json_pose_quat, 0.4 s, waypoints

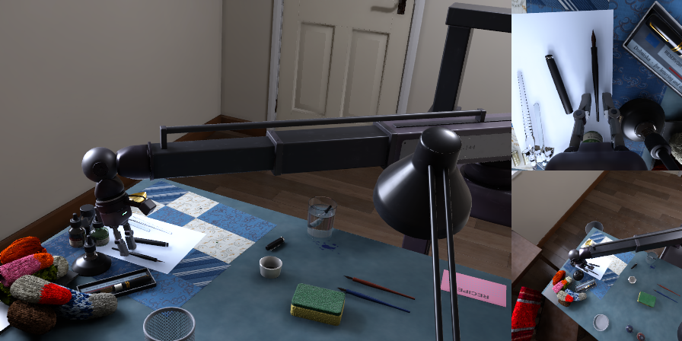R 695 -670 17, -2 27 -96, 100 8 0, 16. Camera 1470 3 703, -81 -39 -44, -45 89 4
{"arm": {"position": [0.695, -0.670, 0.017], "rotation": [0.100, -0.671, -0.729, -0.092], "gripper": 0.016}}

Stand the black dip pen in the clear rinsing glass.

{"arm": {"position": [0.694, -0.670, 0.014], "rotation": [0.069, -0.674, -0.733, -0.067]}}
